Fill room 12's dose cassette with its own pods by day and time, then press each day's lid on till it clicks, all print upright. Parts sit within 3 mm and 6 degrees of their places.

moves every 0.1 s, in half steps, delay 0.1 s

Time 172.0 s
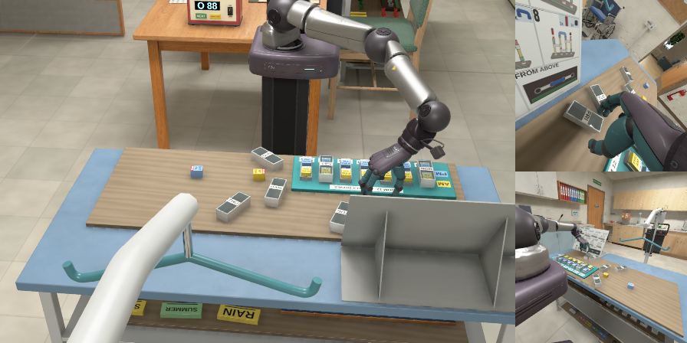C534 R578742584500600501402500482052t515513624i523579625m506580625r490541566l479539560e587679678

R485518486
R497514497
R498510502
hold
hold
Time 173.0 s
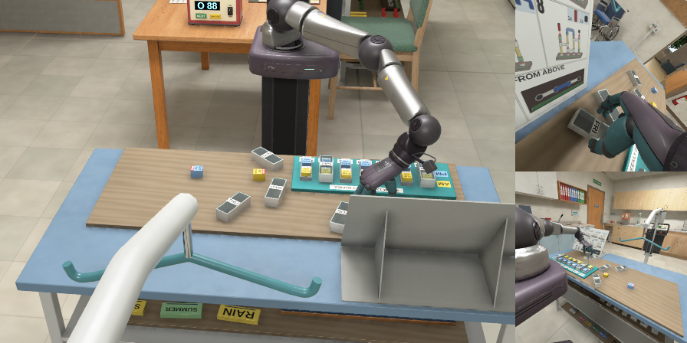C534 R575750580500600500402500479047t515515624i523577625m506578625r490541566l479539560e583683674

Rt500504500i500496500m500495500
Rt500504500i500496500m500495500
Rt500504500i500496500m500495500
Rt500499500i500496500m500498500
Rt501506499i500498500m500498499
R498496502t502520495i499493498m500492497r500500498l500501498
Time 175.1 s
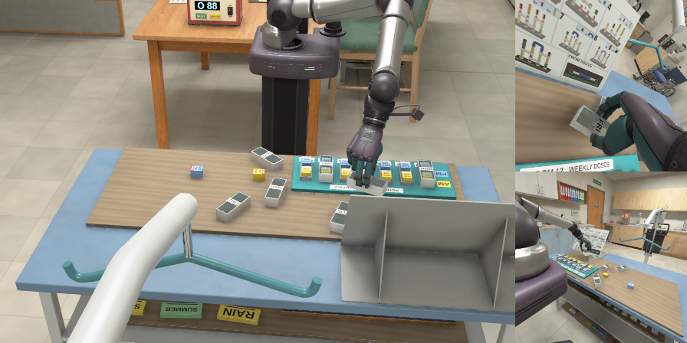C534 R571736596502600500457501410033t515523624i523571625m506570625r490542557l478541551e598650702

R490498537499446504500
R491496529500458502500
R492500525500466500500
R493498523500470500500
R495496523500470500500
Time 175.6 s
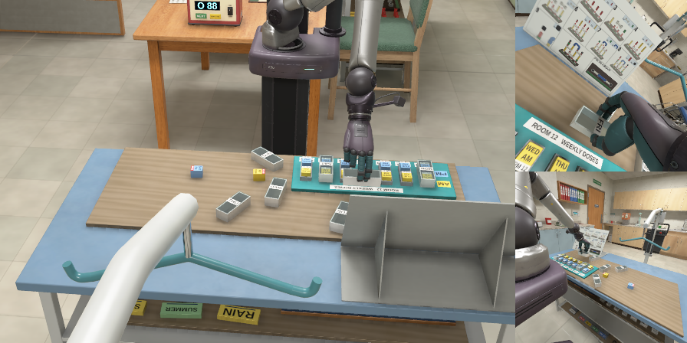C534 R569737604500600500494500400033t515522624i523571625m506570625r490543556l478541551e575621692

R497492524500464500500
R497492530498454500500e326468443
R496492536498444500500e334482455
R495494542498434498500e331496460
R493496548500424498500
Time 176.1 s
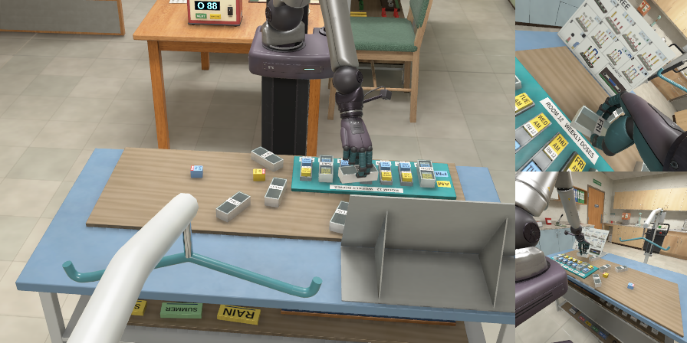C534 R567737609499600500522501403033t515523624i523571625m506570625r490543556l478541551e539610678

R490496555500416498500
R487496559500412498500
R486496560500410498500
R484498560500410498500
R485500558502412498500
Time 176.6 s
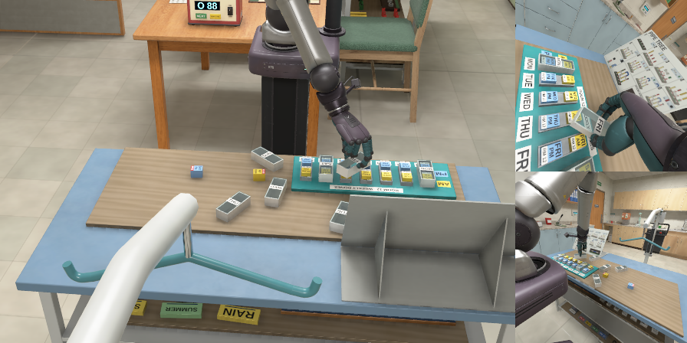C534 R566736620499600499573500431033t515523624i523570625m506570625r490543556l478541551e505614673

R485504556502416498500
R489508549502428498500
R491514539502444498500
R494518527502462498500
R496520516
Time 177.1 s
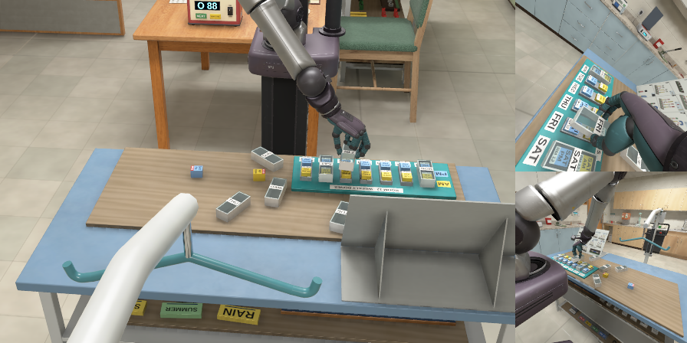C534 R563737630500600499598500481033t515522624i523570625m506570625r490543556l478541551e486624672

R498518510
R499514504
hold
R500504502
hold
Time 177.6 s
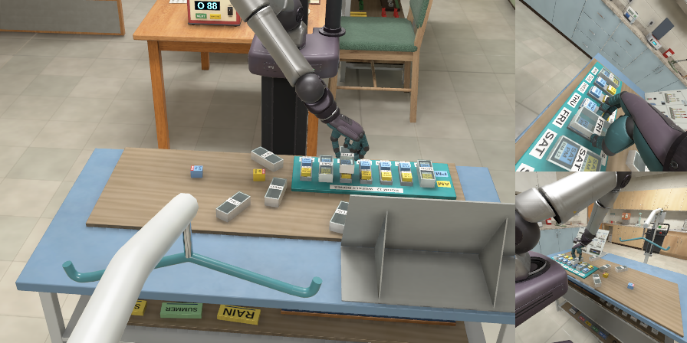C534 R563741632500600500599500490033t515522624i523570625m506570625r490543556l478541551e484628670

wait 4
R500500502
hold
hold
R500498502
hold
hold
R500508502500498498500
R498520502
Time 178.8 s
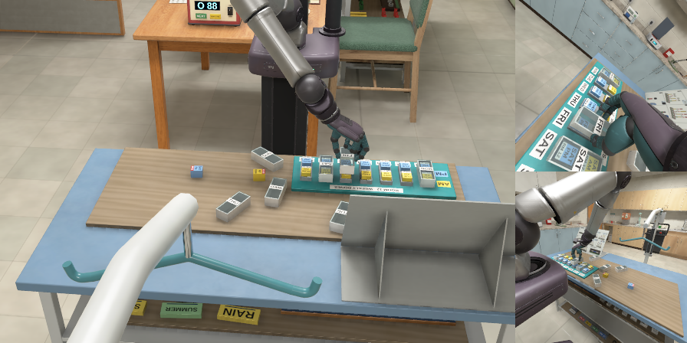C534 R563741632500600500599500490033t515522624i523570625m506570625r490543556l478541551e484629670

R498528502
R497530503
R499528504
R500526502
R500518502
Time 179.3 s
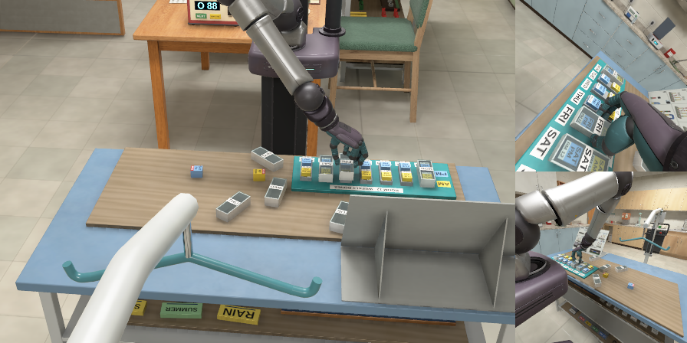C534 R563747632501600501600499490033t515522624i523570625m506570625r490543556l478541551e483633667

R498510502
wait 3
R500500502t502526493i499487497m500487496
Rt500509498i500495499m500495499
R502500502t500499500i500501500m500501500
R502496502t500497500i500503500m500503500
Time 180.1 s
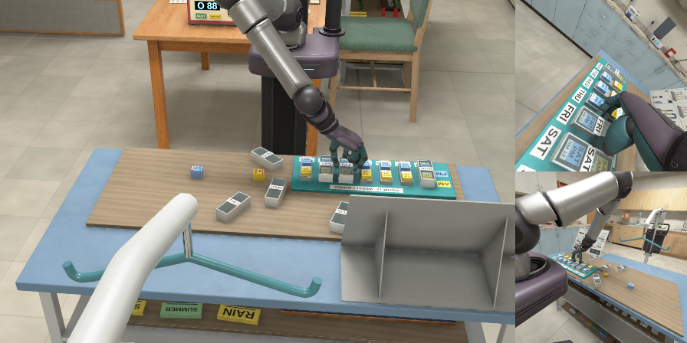C534 R563749632501600500600499490034t514521624i523571625m506571625r490543556l478541551e483635666

R502486502t500497500i500505500m500504500
R500474502t500499500i500502500m500501500
R493460505498498500500t500493500i500507500m500507500r500499502l500499501
R484454507498494500500i500505500m500506500r500499504l500499503
R466454513500486500500t501496500l500499503e477474532
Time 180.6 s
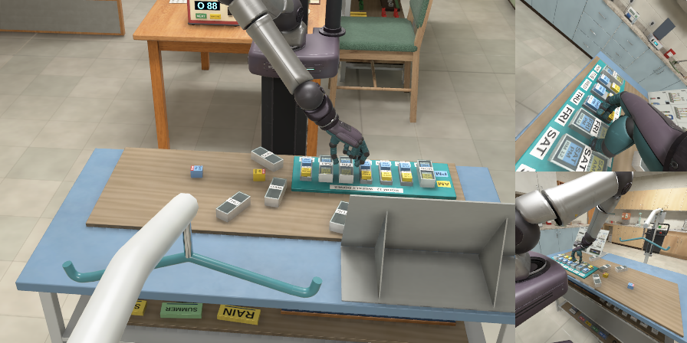C534 R562745632501600500600499491047t514516624i523578625m506577625r490542557l478541551e483633668

R444462520500476500500r500499506l501499506e463482537
R415476530500464500500l500500504e443496543
R393486539500454500500r500499505l500500503e432508546
R373496547500446500500r500500502l500500502e427514549
R364500549500442500500r500500502
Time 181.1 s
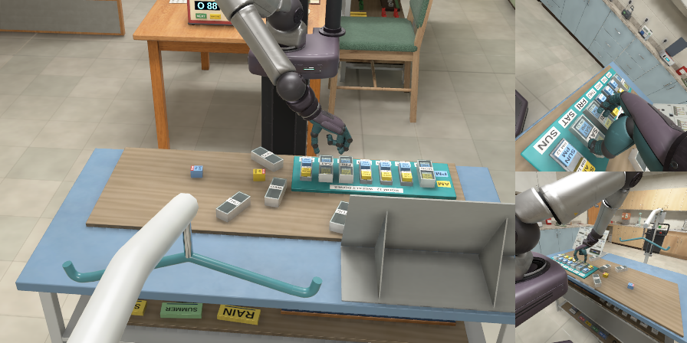C534 R547739637501600500599499513052t515513624i523580625m506580625r490540565l478540558e474629676

R357508552500440500500
R357516552500440500500
R364522549502442500500l501499501
R377524544502448502500
R404524536502458502500
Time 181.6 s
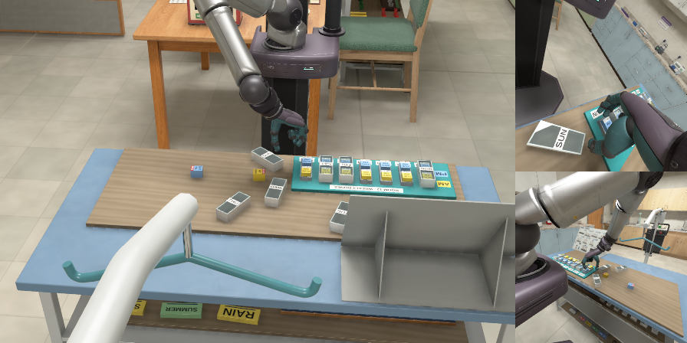C534 R519741647502600499585499553052t515513624i523580625m506580625r490540566l479539559e461633686

R430524527500468502500
R460522516
R482520508
R495516503
R500512502
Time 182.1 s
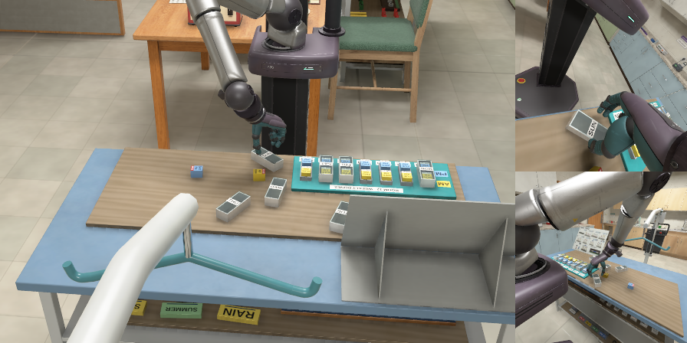C534 R507746651501600500574500567052t515513624i523580625m506580625r490540566l479539560e457636689

hold
hold
hold
hold
R500514500
R500526500502500500500t500505500i501495500m500495500
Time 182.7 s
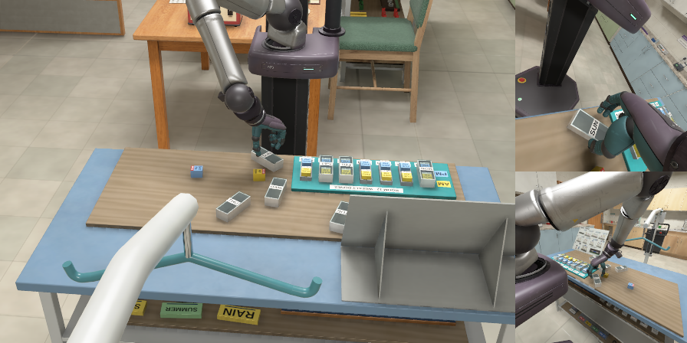C534 R507747651501600500574500567052t515513624i523580625m506580625r490540566l479539560e457637688

R498530500
R500522502t500505500i500495500m500495500
R500512502t500504500i500495500m500495500
Rt500504500i500495500m500495500
Rt500504500i500496500m500495500
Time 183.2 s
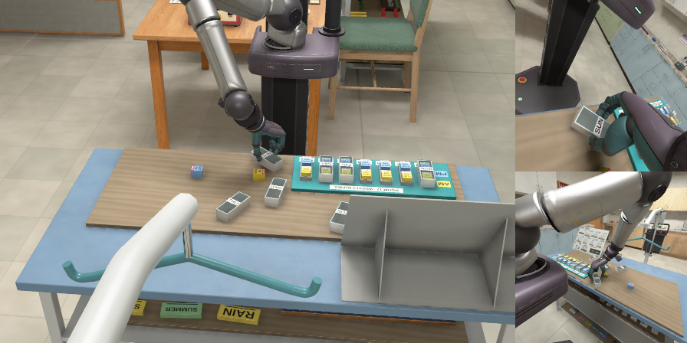C534 R507752651500600501574499567038t515519624i524573625m506573625r490540566l479539560e457641686

Rt500499500i499500500m500498500
Rt501512498i499495499m500495498r500500499l500500499
Rt502526493i499489497m500489496r500500497l500500497
Rt503536488i498483495m500485494
Rt503534488m500485494r500500497l501500497
